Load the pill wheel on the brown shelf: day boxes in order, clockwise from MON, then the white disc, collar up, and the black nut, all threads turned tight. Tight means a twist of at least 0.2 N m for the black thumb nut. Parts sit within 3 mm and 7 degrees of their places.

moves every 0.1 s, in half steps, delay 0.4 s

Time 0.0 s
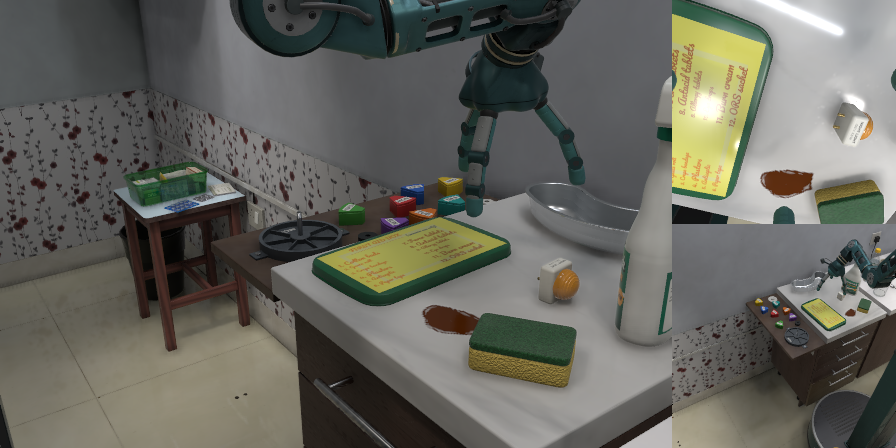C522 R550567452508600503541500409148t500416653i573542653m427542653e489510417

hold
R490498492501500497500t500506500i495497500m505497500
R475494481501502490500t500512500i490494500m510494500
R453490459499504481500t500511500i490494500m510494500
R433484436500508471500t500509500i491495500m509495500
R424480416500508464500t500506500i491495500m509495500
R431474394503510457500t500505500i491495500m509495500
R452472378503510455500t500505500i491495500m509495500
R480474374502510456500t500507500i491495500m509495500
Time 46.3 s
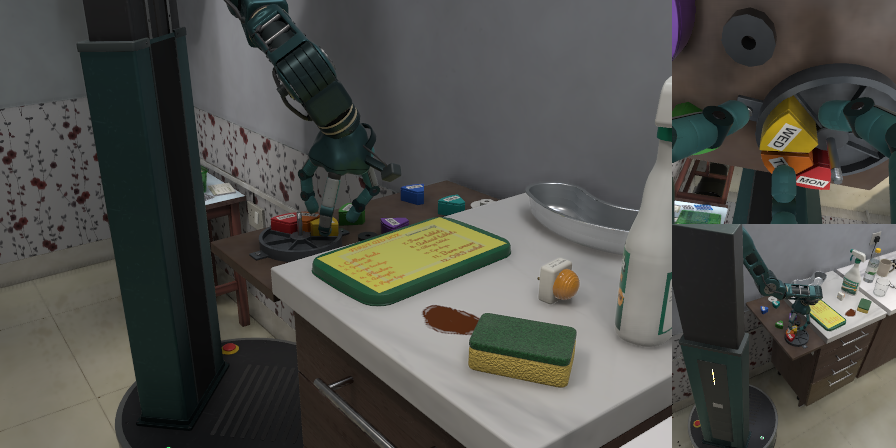C522 R495595502481596519407489464054t500464652i531518653m470517652e467513541

R531480597477460472500
R522490569484470479500
R510498530
hold
hold
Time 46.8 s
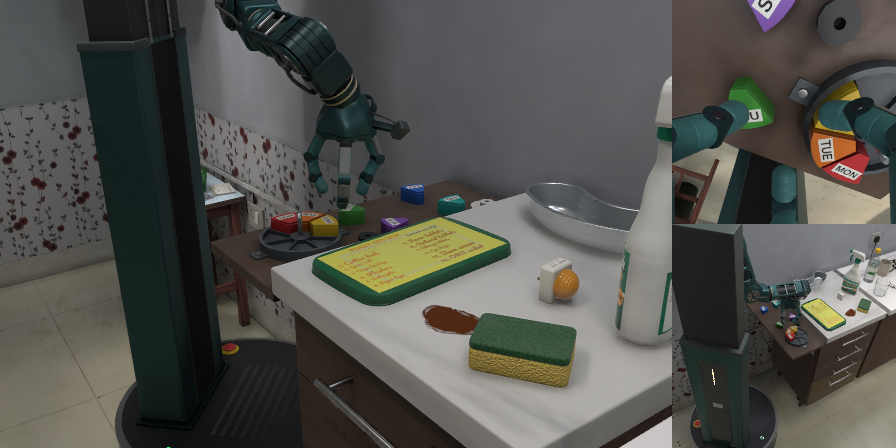C522 R501589518496600503418498443054t500464652i531518653m470517652e460521565

R501500499500500500500
hold
R499504501t500504500i496498500m503498500
R499520501t500505500i495497500m504498500
R500536500t500505500
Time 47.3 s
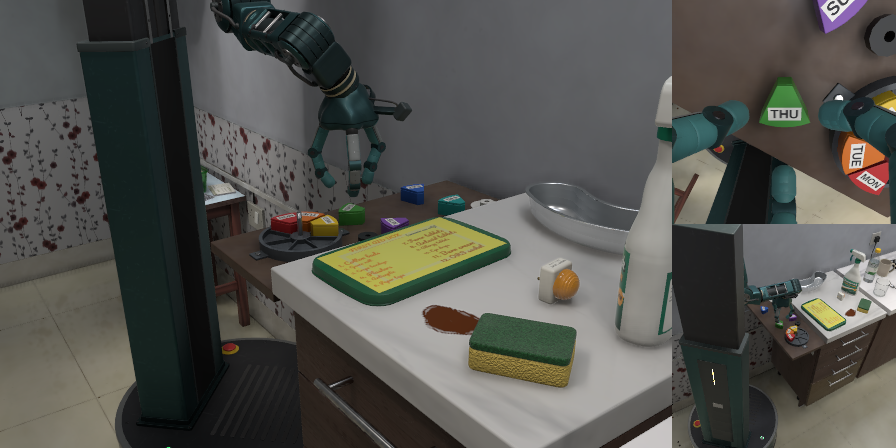C522 R503588522500600500421500439054t500464652i531518653m470517652e458521568

R501542499t500505500i495497500m504498500
R501538499t500505500i495497500m504498500
R500526500t500505500
R499514501t500505500i495497500m504498500
Rt500505500i495497500m504498500
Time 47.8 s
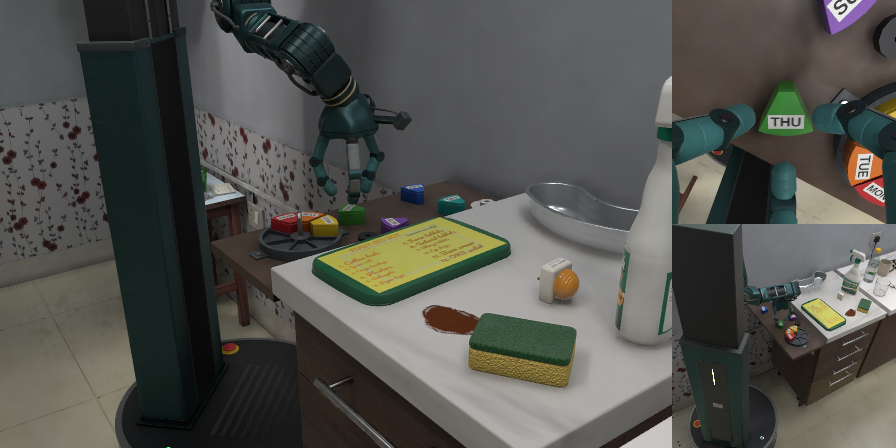C522 R503593522500600500421500438045t500470652i526515653m473515652e458521568

R500502500t500505500i495497500
Rt500505500i495497500m504498500
Rt500502499i497498498m502499499
Rt500505497i492495496m507496497
Rt500510495i487493493m513493494
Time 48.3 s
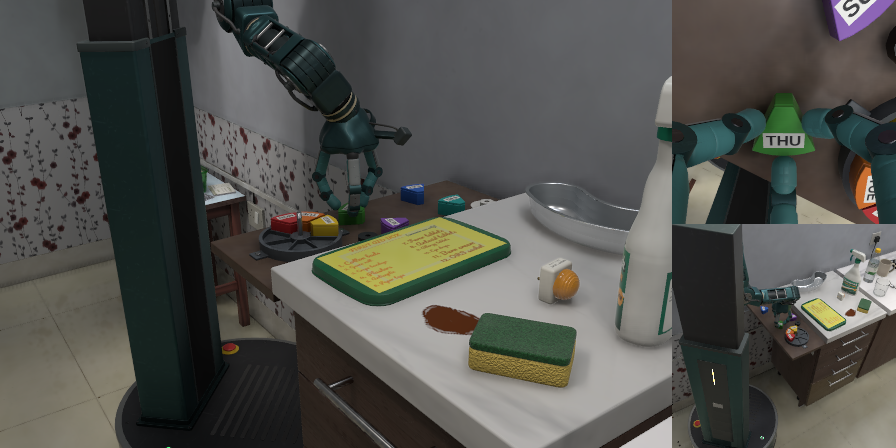C522 R503598522500600500421500438030t500477653i519511653m478513652e459521567

Rt500511495i486492492m514492493
Ri486492493m513493494
R500496500t500509496i487493493
R500490500t500505498i493496497m506496498
R500478500499498499500t500504499i494497498m505497498
R497462497496490496500
R494452494489478492500
R493454487479460485500
R489464483467442482500
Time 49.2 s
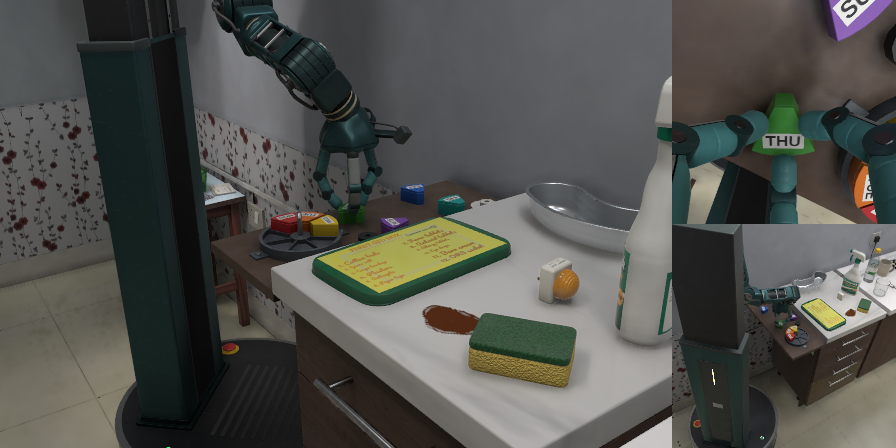C522 R503597522500600500421500438027t500479652i518510652m480512652e459521567

R487480476455426483500
R486494475448416491500
R488500472443412500500
R487502470444412509500
R488502469446414520500
